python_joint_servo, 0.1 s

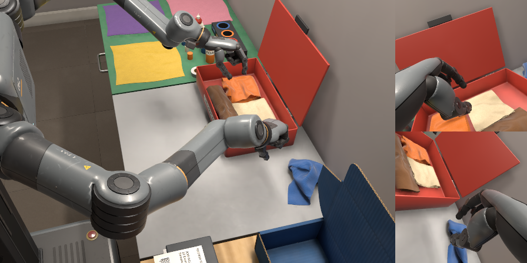R joints 68 65 -81 96 60 -28 23, 703 -180 129, 23 -2 -97, 77 61 17, 18, tips 17 22 124, 26 70 125, 6 43 75, -13 40 67. L joints 82 64 -106 93 4 -15 128, 712 123 159, 27 -39 -88, -95 4 -31, 16, tips 17 -24 124, 26 -69 125, 6 -44 75, -13 -41 67. Torso joints 644. Base. Camera 300 -844 971, 20 67 -72, 96 -28 1
right.servo_j([1.194, 1.134, -1.417, 1.669, 1.046, -0.489, 0.408])
right.gripper.move(0.018)
right.move_thumb(0.017, 0.022, 0.124)
right.move_index(0.026, 0.070, 0.125)
right.move_middle(0.006, 0.043, 0.075)
right.move_ring(-0.013, 0.040, 0.067)
left.servo_j([1.432, 1.119, -1.844, 1.618, 0.062, -0.271, 2.231])
left.gripper.move(0.016)
left.move_thumb(0.017, -0.024, 0.124)
left.move_index(0.026, -0.069, 0.125)
left.move_middle(0.006, -0.044, 0.075)
left.move_ring(-0.013, -0.041, 0.067)
torso.move(0.644)
base.move(0.000, 0.000, 0.000)

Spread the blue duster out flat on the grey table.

right.servo_j([1.221, 1.129, -1.483, 1.597, 1.176, -0.421, 0.159])
right.move_middle(0.006, 0.044, 0.074)
right.move_ring(-0.013, 0.041, 0.067)
left.servo_j([1.424, 1.115, -1.839, 1.612, 0.057, -0.270, 2.232])
left.gripper.move(0.017)
left.move_index(0.025, -0.069, 0.125)
left.move_middle(0.006, -0.044, 0.074)
left.move_ring(-0.013, -0.040, 0.066)
torso.move(0.645)
